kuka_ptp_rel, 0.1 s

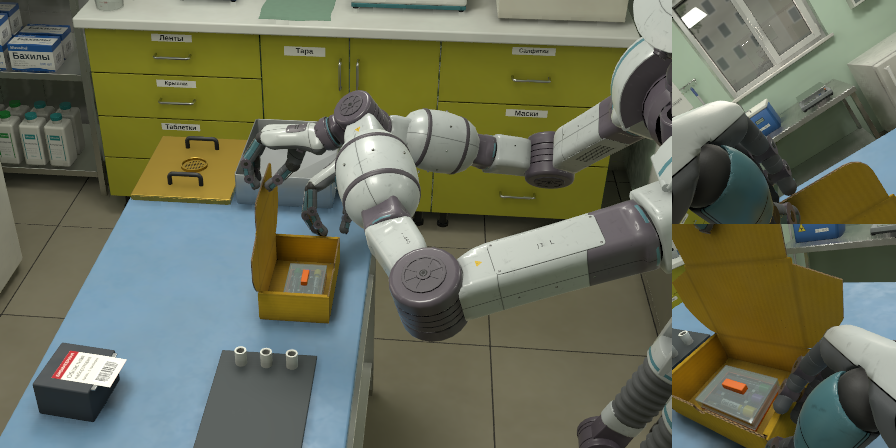R joints 35 39 -11 95 76 -70 16, 691 -254 84, -19 64 -74, 98 20 -7, 25, tips 21 35 153, 30 80 154, 6 81 155. L joints 86 15 -73 96 15 -84 71, 816 -127 274, 41 0 -91, -91 0 -41, 8, tips 21 -44 153, 30 -73 154, 5 -72 155. Torso joints 534. Base. Camera 511 1496 1247, 8 -83 -55, -100 -10 0

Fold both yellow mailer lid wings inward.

R: PTP_REL {A1 -0.05, A2 -0.01, A3 -0.02, A4 0.00, A5 -0.03, A6 0.02, A7 0.00}
R: GRIP(26.7)
L: PTP_REL {A1 -0.31, A2 0.06, A3 -0.11, A4 -0.04, A5 -0.25, A6 0.22, A7 0.12}
L: GRIP(0.6)
L: SET_thumb({thumb_x 0.1, thumb_y -1.7, thumb_z 0.0})
L: SET_index({index_x 0.0, index_y 1.2, index_z 0.1})
L: SET_middle({middle_x 0.0, middle_y 1.6, middle_z 0.1})
